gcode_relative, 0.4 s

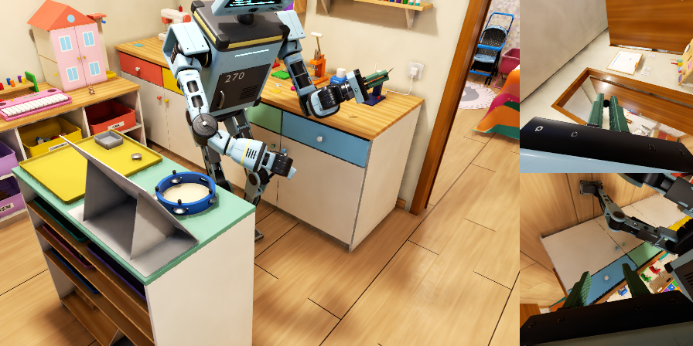R 429 -34 723, -62 55 -57, -79 -44 43, 56. L 658 219 1139, 59 66 47, 26 40 -88, 11. Base. Camera 1501 -975 1608, -67 52 -54, 60 80 3

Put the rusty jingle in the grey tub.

T1 G91 G1 X-1.2 Y53.5 Z-26.1 A-2.0 B18.7 C-24.7 S56.3
T2 G91 G1 X0.0 Y0.0 Z0.0 A0.0 B0.0 C0.0 S0.0
